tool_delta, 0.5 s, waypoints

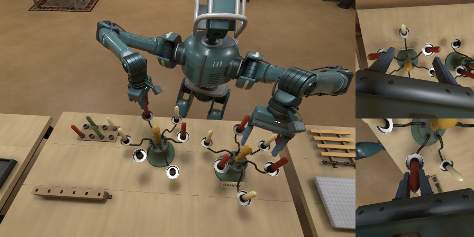R -136 551 444, 0 100 0, -32 0 -95, 19. L 257 464 211, -16 91 -39, -93 -1 37, 85. Base. Camera 846, 1 83 56, 100 -1 0

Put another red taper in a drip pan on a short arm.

R501501519500500500481 L501500501 B500500500
